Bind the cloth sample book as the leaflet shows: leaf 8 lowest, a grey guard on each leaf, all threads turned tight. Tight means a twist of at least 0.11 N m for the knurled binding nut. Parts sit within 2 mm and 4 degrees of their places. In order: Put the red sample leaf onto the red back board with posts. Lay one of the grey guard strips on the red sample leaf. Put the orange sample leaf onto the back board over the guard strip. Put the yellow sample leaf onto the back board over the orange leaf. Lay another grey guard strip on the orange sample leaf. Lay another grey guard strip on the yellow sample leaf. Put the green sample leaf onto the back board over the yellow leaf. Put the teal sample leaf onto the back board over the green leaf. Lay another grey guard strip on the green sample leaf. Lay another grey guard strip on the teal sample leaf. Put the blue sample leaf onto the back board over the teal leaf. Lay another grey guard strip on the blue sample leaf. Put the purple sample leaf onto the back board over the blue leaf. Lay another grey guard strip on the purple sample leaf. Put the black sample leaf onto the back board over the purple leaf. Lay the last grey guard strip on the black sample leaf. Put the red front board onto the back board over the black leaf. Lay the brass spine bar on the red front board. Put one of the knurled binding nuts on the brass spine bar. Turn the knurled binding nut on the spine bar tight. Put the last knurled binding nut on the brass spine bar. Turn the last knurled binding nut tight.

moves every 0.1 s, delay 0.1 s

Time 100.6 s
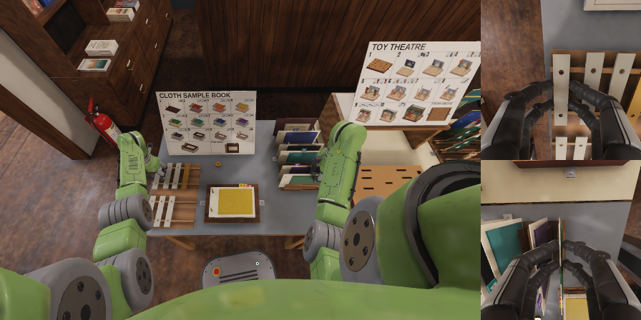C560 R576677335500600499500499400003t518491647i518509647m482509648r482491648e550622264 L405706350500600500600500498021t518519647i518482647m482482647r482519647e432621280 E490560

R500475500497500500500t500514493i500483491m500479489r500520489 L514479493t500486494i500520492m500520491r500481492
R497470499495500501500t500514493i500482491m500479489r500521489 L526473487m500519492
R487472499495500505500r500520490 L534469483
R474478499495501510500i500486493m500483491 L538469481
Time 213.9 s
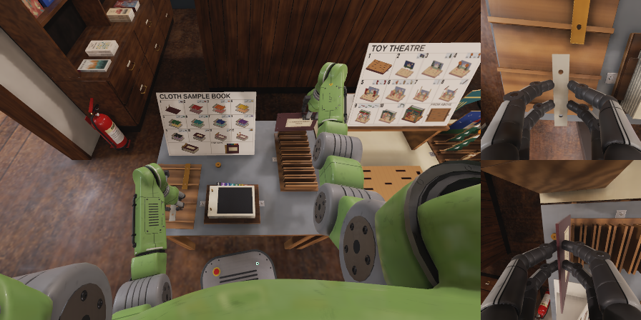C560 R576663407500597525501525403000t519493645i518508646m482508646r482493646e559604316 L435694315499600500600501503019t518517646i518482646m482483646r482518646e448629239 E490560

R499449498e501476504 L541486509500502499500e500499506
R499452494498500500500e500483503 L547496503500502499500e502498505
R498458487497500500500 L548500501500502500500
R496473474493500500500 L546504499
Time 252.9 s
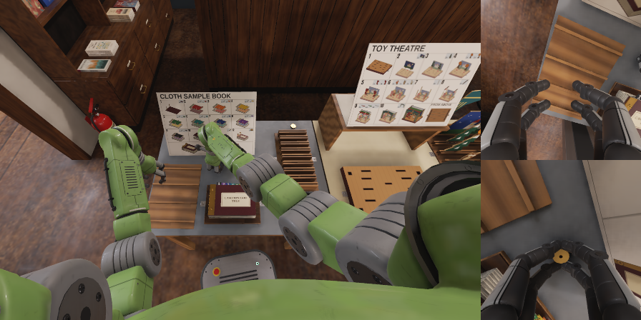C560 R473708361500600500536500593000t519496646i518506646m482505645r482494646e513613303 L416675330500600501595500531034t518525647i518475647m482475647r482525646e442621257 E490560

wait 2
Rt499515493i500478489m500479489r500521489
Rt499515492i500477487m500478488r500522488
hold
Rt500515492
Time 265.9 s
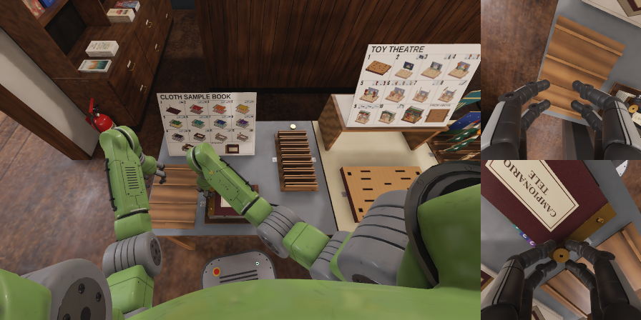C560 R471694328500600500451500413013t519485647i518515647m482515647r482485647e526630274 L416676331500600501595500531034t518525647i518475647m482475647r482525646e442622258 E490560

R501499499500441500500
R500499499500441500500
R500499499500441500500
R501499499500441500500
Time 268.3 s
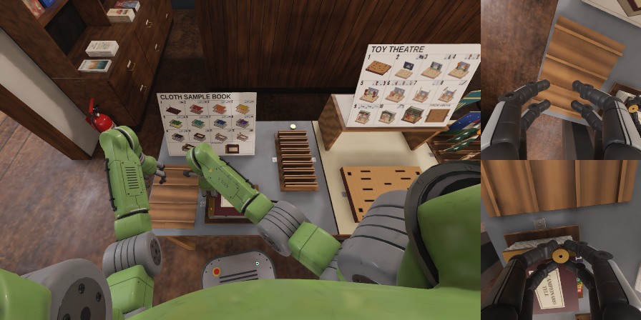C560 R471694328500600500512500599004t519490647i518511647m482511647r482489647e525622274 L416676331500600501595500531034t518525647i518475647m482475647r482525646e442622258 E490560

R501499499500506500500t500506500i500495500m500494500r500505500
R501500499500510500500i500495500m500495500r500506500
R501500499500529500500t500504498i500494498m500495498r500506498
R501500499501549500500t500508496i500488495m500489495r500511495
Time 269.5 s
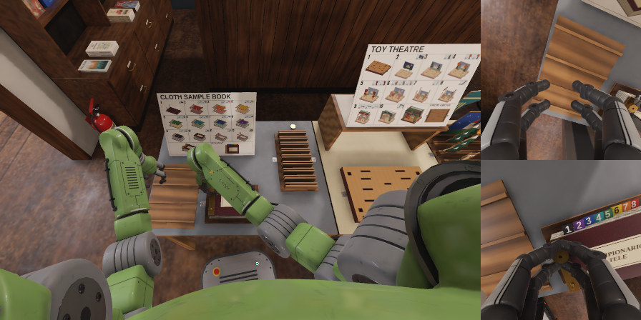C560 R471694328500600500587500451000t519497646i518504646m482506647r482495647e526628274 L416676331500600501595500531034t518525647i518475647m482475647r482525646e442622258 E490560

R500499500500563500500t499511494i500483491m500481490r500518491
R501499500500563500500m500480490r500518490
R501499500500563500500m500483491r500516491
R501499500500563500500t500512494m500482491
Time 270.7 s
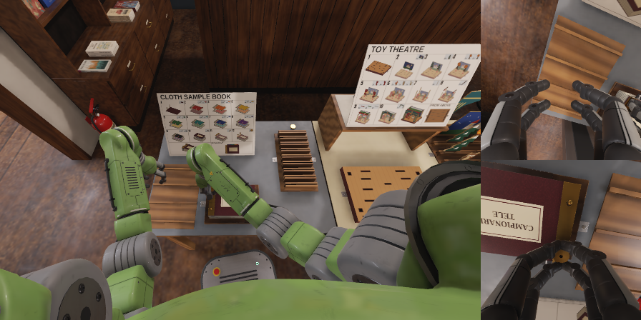C560 R471694328500600500400500504000t519497646i518504646m482505647r482498646e525634274 L416676331500600501595500531034t518525647i518475647m482475647r482525646e442622258 E490560

R501499500500563500500t499510495i500487493m500485492r500512493
R501499500500563500500
R501499500501563500500i500486493m500484492r500513493
R501499500501560500500t500512494i500484492m500483491r500515492
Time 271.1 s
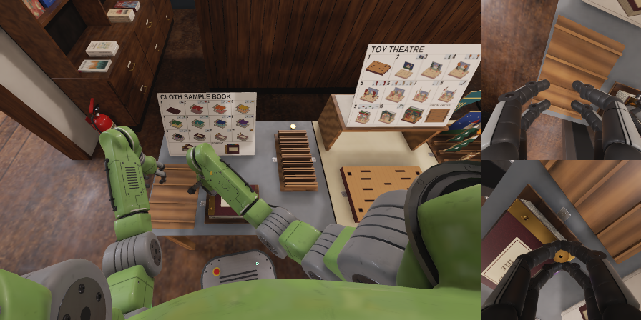C560 R471694328501600500441501580000t519496646i518504646m482504646r482497645e525635274 L416676331500600501595500531034t518525647i518475647m482475647r482525646e442622258 E490560

R501499500500539500500i500483491m500482491
R501499499500516501500i500484492m500483491
Rt499509495i500488494m500487493r500511495
Rt499508496i500490495m500490494r500509496
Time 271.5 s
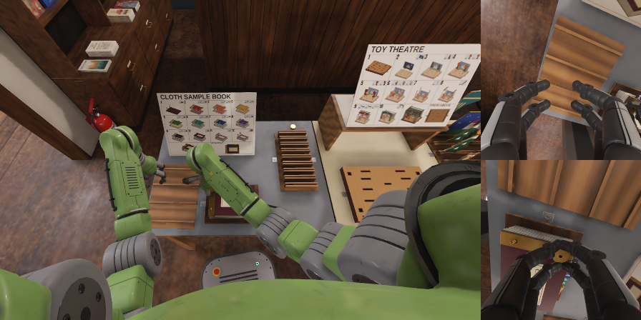C560 R471694328500600500472500596000t519496646i518504646m482504646r482497645e526636274 L416676331500600501595500531034t518525647i518475647m482475647r482525646e442622258 E490560

R501499499500499500500m500490495r500508496
R501499499500496500500t499503498i500495497m500495497r500504498
R501499500500491500500t500496500i500504500m500503500r500495500
R501499500500473500500t500490500i500510501m500510501r500489501
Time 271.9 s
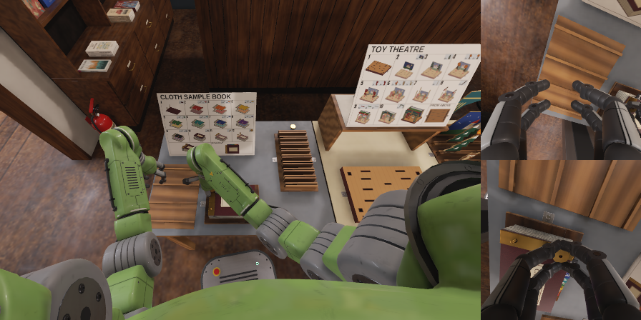C560 R471694328500600500466500594000t519496646i518504645m482503645r482496645e526636274 L416676331500600501595500531034t518525647i518475647m482475647r482525646e442622257 E490560

R501499499500454500500t500489501i500511501m500511501r500489501
R501500498500443500500t499491501i500510501m500509501r500491501
R501500499500441500500t499496500i500504500m500504500r500496500
R501499499500441500500t499500500i500501500r500499500
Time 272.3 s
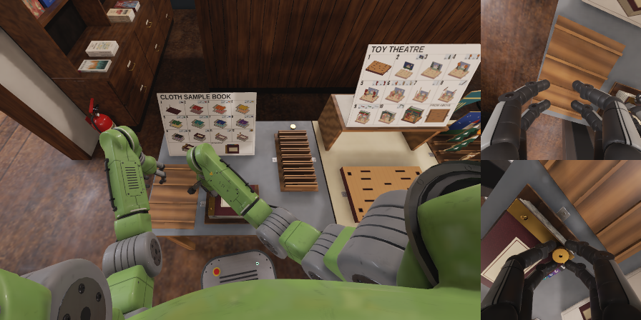C560 R470694328500600500413500548015t518484647i518515647m482514647r482485646e525635274 L416676331500600501595500531034t518525647i518475647m482475647r482525646e442622258 E490560

R501499499500441500500t500501500i500499500
R501500499500441500500
R500499500500441500500
R501499499500441500500
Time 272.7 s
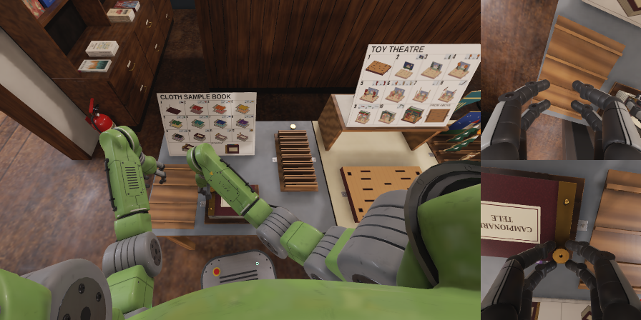C560 R470694328500600500405500468014t518485647i518515647m482515646r482485646e525634274 L416676331500600501595500531034t518525647i518475647m482475647r482525646e442622257 E490560

R501499499500441500500
R501500499500441500500
R501499499500441500500
R501499499500441500500
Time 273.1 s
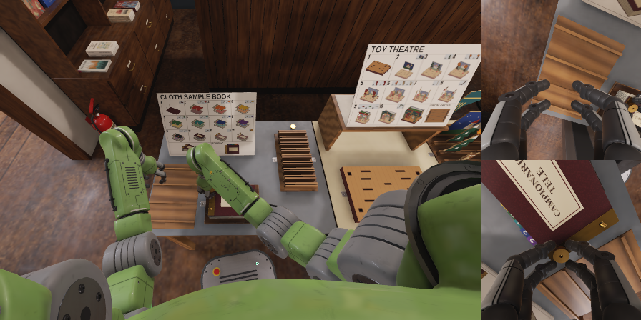C560 R471694328500600500461500408013t518485647i518515647m482515646r482485646e525632274 L416676331500600501595500531034t518525647i518475647m482475647r482525646e442622258 E490560

R501499499500441500500
R501500499500441500500
R500499499500441500500
R501500499500441500500
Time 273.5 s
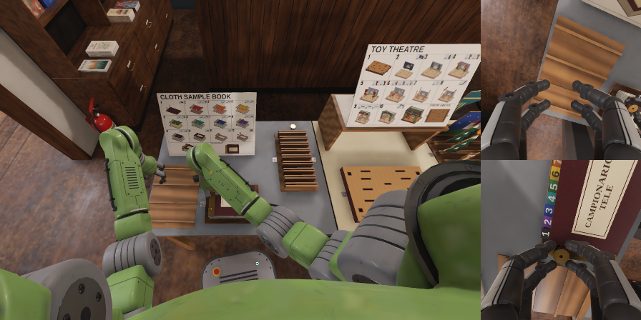C560 R470694328500600500542499409013t518485647i518515647m482515646r482485646e525631274 L416676331500600501595500531034t518525647i518475647m482475647r482525646e442622258 E490560

R501500500500441500500
R501499500500441501500
R501499499500441501500
R501499499500441500500
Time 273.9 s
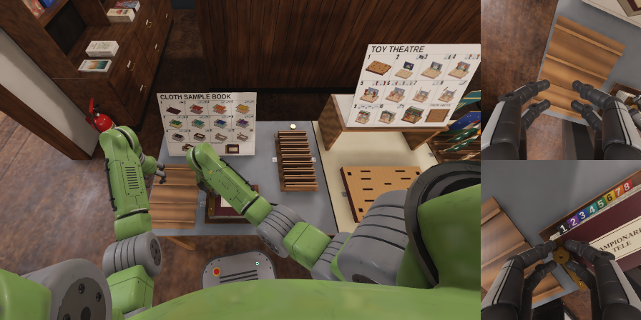C560 R471694328500600500595500470013t518485647i518515647m482515646r482485646e525629274 L416676331500600501595500531034t518525647i518475647m482475647r482525646e442622257 E490560

R501500499500441500500
R500499499500441500500
R501499499500441500500
R501499499500441500500
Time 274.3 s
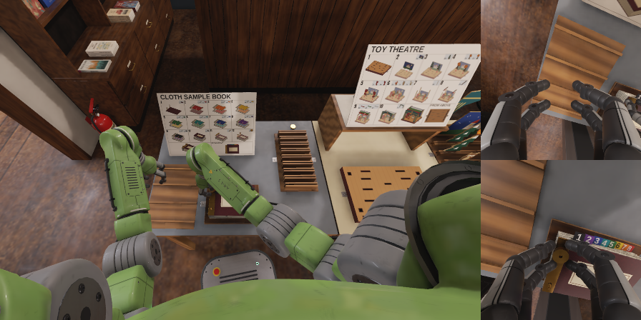C560 R470694328501600500586500551013t518485647i518515647m482515646r482485646e525627274 L416676331500600501595500531034t518525647i518475647m482475647r482525646e442622258 E490560

R501500499500441501500
R501500499500441501500
R501499500500445500500
R501499499500464500500
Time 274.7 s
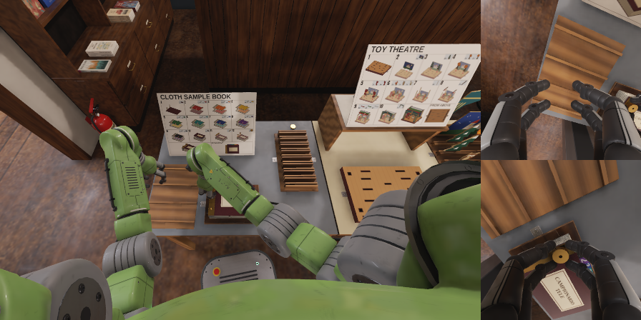C560 R471694328500600500522500598013t518485647i518515647m482515646r482485646e525625274 L416676331500600501595500531034t518525647i518475647m482475647r482525646e442622258 E490560

hold
R501500499500498500500
hold
Rt500503500i500497500m500498500r500502500
R501500499500501500500t500505500i500495500m500496500r500504500
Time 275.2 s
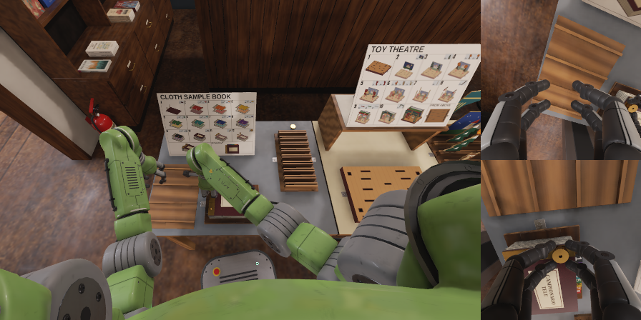C560 R471694328500600500509500600013t518485647i518515647m482515646r482485646e525625274 L416676331500600501595500531034t518525647i518475647m482475647r482525646e442622258 E490560

R501500499500502500500t500505500i500495500m500496500r500504500
R501500500500504500500t500505500i500495500m500496500r500504500
R501499500500505500500t500505500i500495500m500495500r500504500
R501499499500506500500t500501500i500495500r500504500
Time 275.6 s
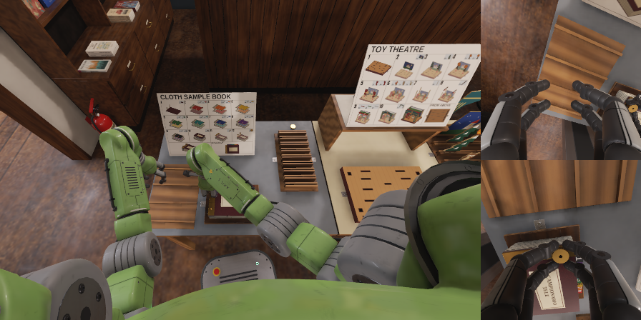C560 R471694328500600500513500599002t518491647i518509647m482510646r482490646e525625274 L416676331500600501595500531034t518525647i518475647m482475647r482525646e442622258 E490560

R501499499500510500500i500496500m500495500r500505500
R501500499500529500500m500496500r500505500
R501500499500549500500t500507497i500493496m500494497r500506497
R501499499501560500500t500513495i500486493m500487493r500513493
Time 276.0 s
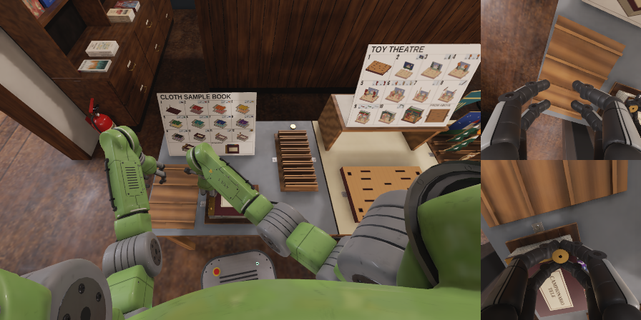C560 R471694328500600500541500591000t518491647i518505647m482507647r482493647e525626274 L416676331500600501595500531034t518525647i518475647m482475647r482525646e442622258 E490560

R501499499501563500500t500517492i500480489m500480489r500518489
R501499499501563500500m500482490r500518490
R501499500500563500500
R501499500500563500500t500514493i500481490r500517491
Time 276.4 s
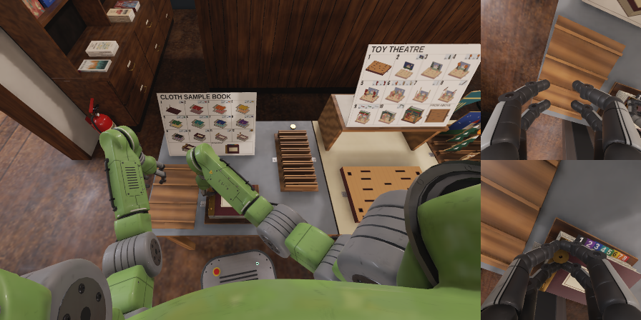C560 R471694328501600500596499527000t518494646i518505646m482505646r482495645e525628274 L416676331500600501595500531034t518525647i518475647m482475647r482525646e442622257 E490560

R501499500500563500500
R500499500501563500500
R500499500501563500500
R501498500501563500500
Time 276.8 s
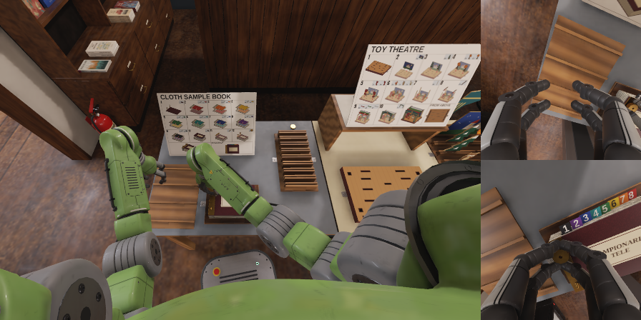C560 R471694328500600500581500442000t519494646i518505646m482505646r482495645e525630274 L416676331500600501595500531034t518525647i518475647m482475647r482525646e442622258 E490560

R501498500500563500500
R501499500500563500500
R501499500500564500500
R501498500501563500500
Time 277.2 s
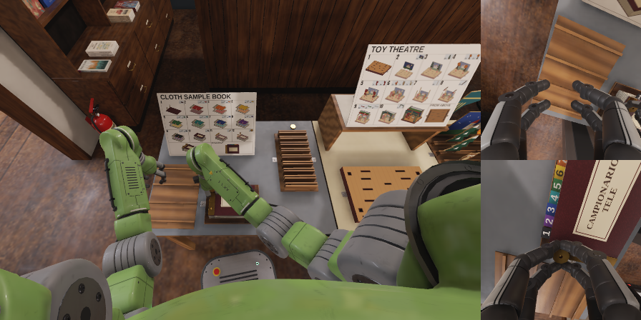C560 R471694328500600500506500400000t519494646i518505646m482505646r482495645e525632274 L416676331500600501595500531034t518525647i518475647m482475647r482525646e442622258 E490560

R501498500501563500500
R501499500500563500500
R501499500500563501500
R501499500500563500500
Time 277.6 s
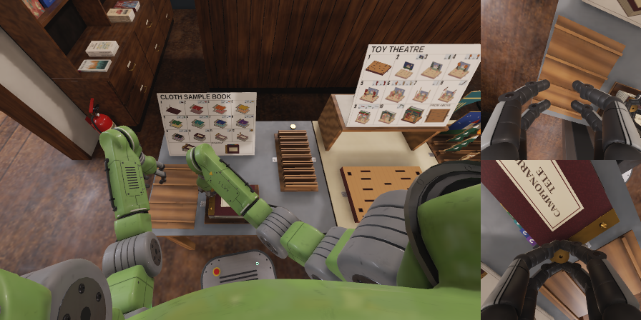C560 R471694328500600500426500433000t519494646i518505646m482505646r482495645e525634274 L416676331500600501595500531034t518525647i518475647m482475647r482525646e442622258 E490560

R501498500501563500500
R501498500501563500500
R501499500500563500500
R501499500500563501500
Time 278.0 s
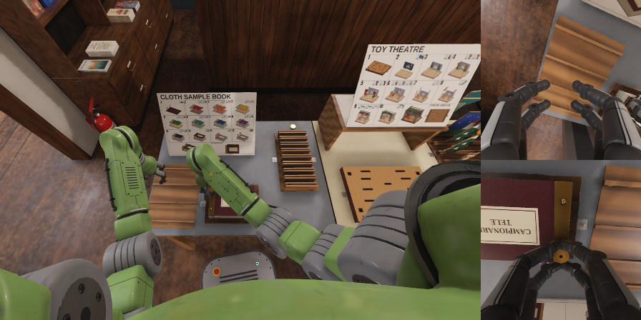C560 R471694328501600500401501515000t519494646i518505646m482505646r482495645e525635274 L416676331500600501595500531034t518525647i518475647m482475647r482525646e442622258 E490560

R501498500500564501500
R501498499501563500500
R501499499500559500500
R501499500500538500500
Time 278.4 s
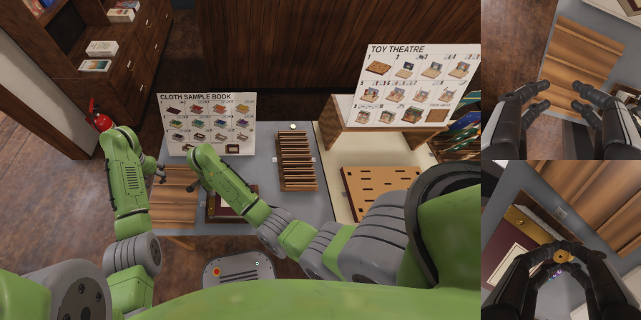C560 R471694328500600500450500586000t519494646i518505646m482505646r482495645e525636274 L416676331500600501595500531034t518525647i518475647m482475647r482525646e442622257 E490560

R501498499500516500500
R501498499
hold
hold
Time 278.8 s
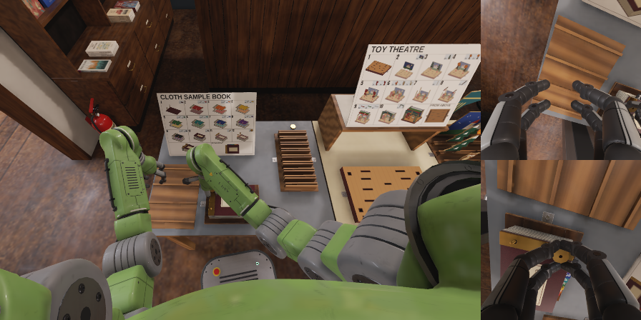C560 R471694328500600500472500596000t519494646i518505646m482505646r482494645e525636274 L416676331500600501595500531034t518525647i518475647m482475647r482525646e442622257 E490560

hold
hold
R501498499
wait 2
R501498499500497500500t500512494i500483491m500485492r500515492
R501498499500491500500t500504497i500493496m500494497r500506497
R501498499500472500500t500495499i500505499m500505500r500495500
R501498499500454500500t500492500i500509500m500509501r500492501
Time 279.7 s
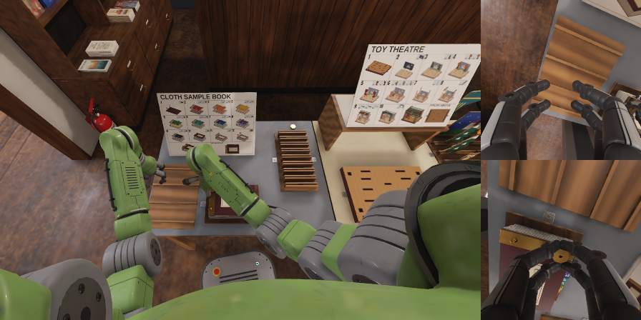C560 R471694328500600500463500593000t519493646i518505646m482506646r482494646e525636274 L416676330500600501595500531034t518525647i518475647m482475647r482525646e442622257 E490560

R501499499500443500500
R501499499500441500500t500495501i500506501m500506501r500495501
R501500499500441500500t500498500
R501500499500441500500m500501500
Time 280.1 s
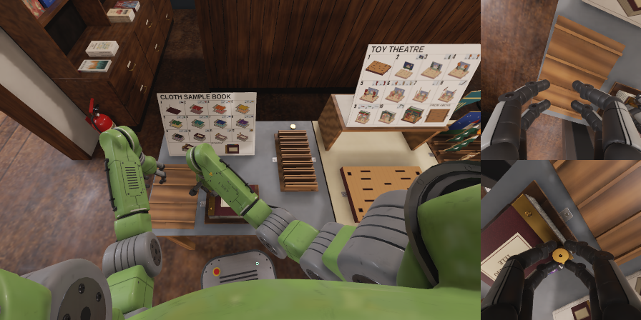C560 R470694328500600500408500539012t519486646i518514646m482514647r482486646e525635274 L416676331500600501595500531034t518525647i518475647m482475647r482525646e442622258 E490560

R501500499500441500500
R501499500500441500500
R501499499500441500500
R501499499500441500500
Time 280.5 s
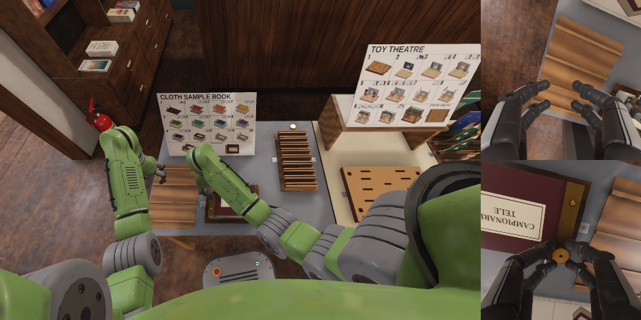C560 R471694328500600500409500458013t519485646i518514646m482515647r482486647e526634274 L416676331500600501595500531034t518525647i518475647m482475647r482525646e442622257 E490560

R501500499500441500500
R501499500500441500500
R501499499500441500500
R501499499500441500500
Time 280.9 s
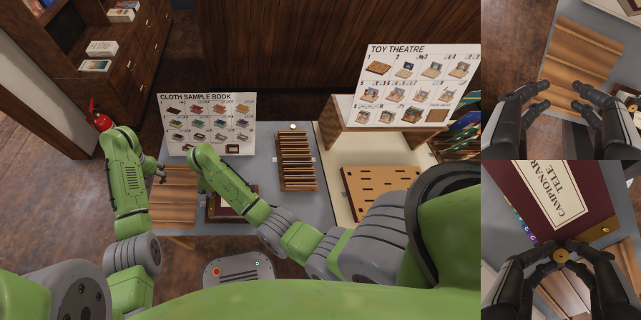C560 R471694328500600500471500404013t519485646i518514646m482515647r482486647e526633274 L416676331500600501595500531034t518525647i518475647m482475647r482525646e442622258 E490560

R501500499500441500500
R500499499500442500500
R501500499500441500500
R501499499500441500500
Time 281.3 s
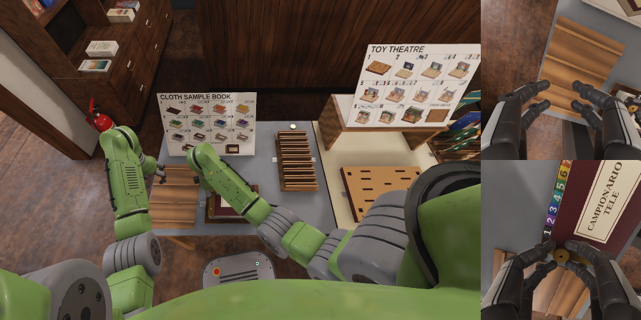C560 R470694328500600500551500414013t519485646i518514646m482515647r482486647e525632274 L416676331500600501595500531034t518525647i518475647m482475647r482525646e442622258 E490560

R501499499500441500500
R500499499500441500500
R501500499500441500500
R501500499500441501500
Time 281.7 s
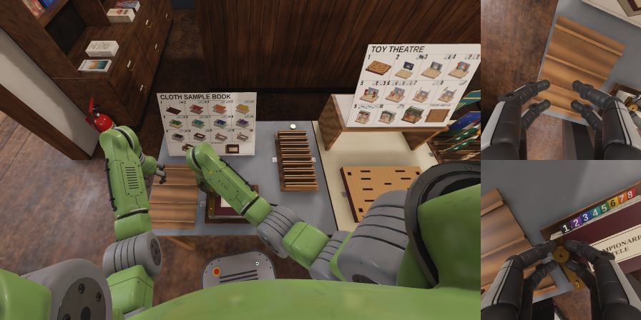C560 R470694328501600500598499480013t519485646i518514646m482515647r482486647e525630274 L416676331500600501595500531034t518525647i518475647m482475647r482525646e442622258 E490560

R501499499500441501500
R501499500500441500500
R501500499500441500500
R501499499500441500500
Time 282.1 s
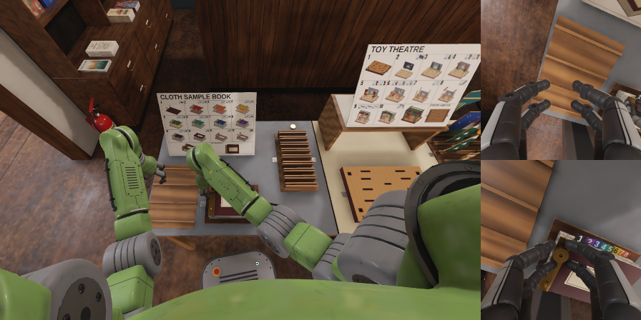C560 R471694328501600500580500560013t519485646i518514646m482515647r482486647e525628274 L416676331500600501595500531034t518525647i518475647m482475647r482525646e442622258 E490560

R501499499500442501500
R501499500500445500500
R501500499500464500500
hold
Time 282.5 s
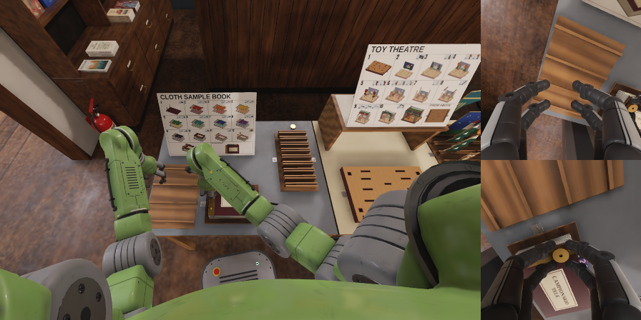C560 R471694328501600500515500599013t519485646i518514646m482515647r482486647e525626274 L416676331500600501595500531034t518525647i518475647m482475647r482525646e442622258 E490560

hold
R501499500500500500500
hold
hold
